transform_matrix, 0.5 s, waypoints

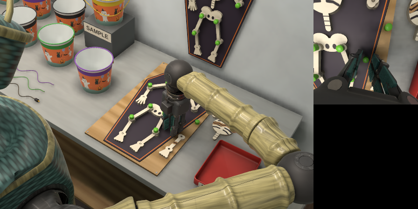R 638 -7 34, -1 0 -100, -9 -100 0, 28. Camera -102 -589 1057, 53 48 -70, 70 -71 5
matrix: 0.996 -0.094 -0.005 0.638 -0.094 -0.996 -0.004 -0.007 -0.005 0.005 -1.000 0.034; gripper: 0.028

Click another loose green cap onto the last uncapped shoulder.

matrix: 0.996 -0.094 -0.004 0.638 -0.094 -0.996 -0.003 -0.008 -0.004 0.003 -1.000 0.027; gripper: 0.000
